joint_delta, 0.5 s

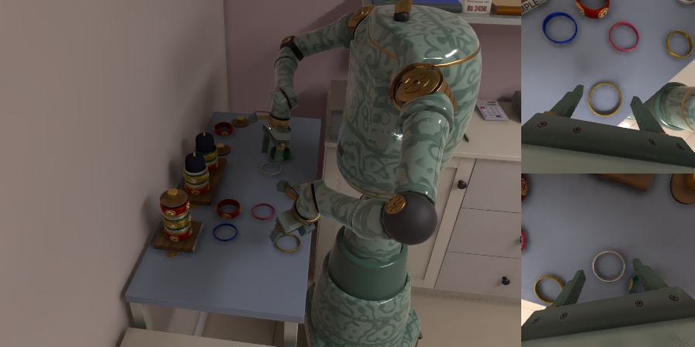R joints 59 45 -92 125 71 -93 -86, 339 -151 53, 20 6 -98, 31 -95 1, 85. L joints 57 68 -98 127 58 -44 -159, 319 202 47, 23 -43 -87, -88 -47 0, 85. Torso joints 446. Base. Camera 452 1112 896, -5 -81 -58, -100 7 0

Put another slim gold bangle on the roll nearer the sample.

R501500500500501499500500 L467476495456457535497500
